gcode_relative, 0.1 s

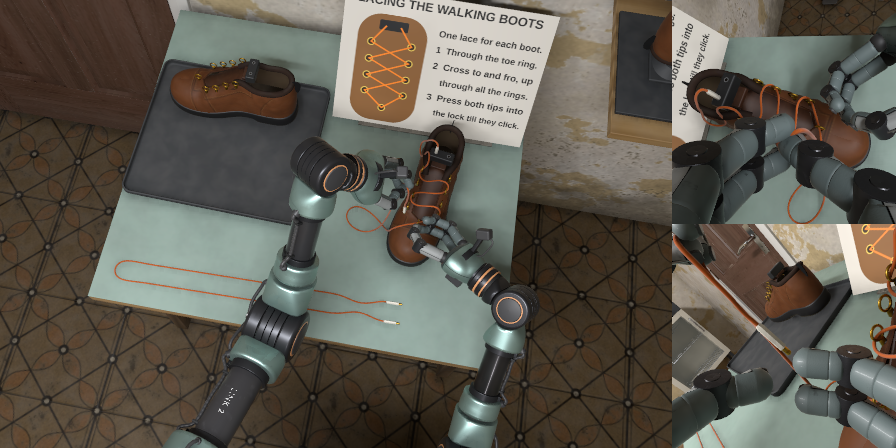R 655 14 919, 46 88 -12, 66 -43 -62, 11, tips 0 -15 130, 12 13 131, -12 13 131. L 679 60 1011, 40 -50 -77, -92 -26 -30, 0, tips 0 5 146, 12 -2 147, -12 -2 147. Base. Camera 150 20 2144, 35 11 -93, 31 -95 1

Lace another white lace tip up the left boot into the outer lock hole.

T1 G91 G1 X1.3 Y1.1 Z0.2 A0.0 B0.0 C0.0 S10.9
T2 G91 G1 X0.0 Y0.0 Z0.0 A0.0 B0.0 C0.0 S0.4
